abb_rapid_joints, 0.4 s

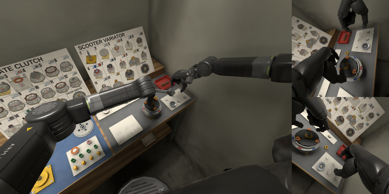R joints 97 60 -123 90 96 -25 -5, 518 -328 132, 0 0 -100, 86 50 0, 30, tips 15 16 124, 15 78 125, 6 44 74, -10 40 66, -21 39 60. L joints 68 -3 -88 76 36 -66 60, 483 -165 121, 0 0 -100, -90 44 0, 23, tips 16 -21 106, 17 -73 107, 6 -44 74, -10 -40 66, -21 -39 59. Torso joints 378. Base. Head -15 50. Camera 68 -24 665, 62 -16 -77, -26 -97 0
T_ROB_R: MoveAbsJ [96.5,60.2,-123.3,90.1,96.5,-25.5,-4.6], vmax, fine, tool0;
T_ROB_R: g_MoveTo 29.6;
T_ROB_R: Set_thumb [14.5,16.0,124.2];
T_ROB_R: Set_index [15.1,77.7,125.2];
T_ROB_R: Set_middle [6.1,43.6,74.3];
T_ROB_R: Set_ring [-10.1,40.2,66.1];
T_ROB_R: Set_little [-21.4,38.9,59.7];
T_ROB_L: MoveAbsJ [67.8,-2.5,-87.5,75.7,36.0,-66.3,59.7], vmax, fine, tool0;
T_ROB_L: g_MoveTo 22.9;
T_ROB_L: Set_thumb [16.5,-20.6,106.1];
T_ROB_L: Set_index [16.5,-73.3,107.3];
T_ROB_L: Set_middle [6.3,-43.6,74.4];
T_ROB_L: Set_ring [-9.9,-40.1,66.3];
T_ROB_L: Set_little [-21.5,-38.6,59.5];
Set_torso [377.7];
Set_base [0.0,0.0,0.0];
Set_head [-15.0,50.0];

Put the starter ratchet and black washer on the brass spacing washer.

T_ROB_R: MoveAbsJ [96.5,60.4,-123.2,90.3,96.6,-25.5,-4.9], vmax, fine, tool0;
T_ROB_R: Set_thumb [14.6,15.8,124.3];
T_ROB_R: Set_index [15.1,77.2,125.2];
T_ROB_R: Set_middle [6.1,43.5,74.3];
T_ROB_R: Set_ring [-10.2,40.2,66.2];
T_ROB_R: Set_little [-21.1,38.9,60.0];
T_ROB_L: MoveAbsJ [68.8,11.7,-85.2,94.8,37.6,-71.9,60.6], vmax, fine, tool0;
T_ROB_L: g_MoveTo 22.8;
T_ROB_L: Set_thumb [16.2,-19.8,106.3];
T_ROB_L: Set_index [16.5,-73.6,107.7];
T_ROB_L: Set_middle [6.3,-43.6,74.8];
T_ROB_L: Set_ring [-10.0,-40.8,66.0];
T_ROB_L: Set_little [-20.8,-38.7,59.0];
Set_base [-0.1,0.0,0.0];
Set_head [-15.0,49.9];
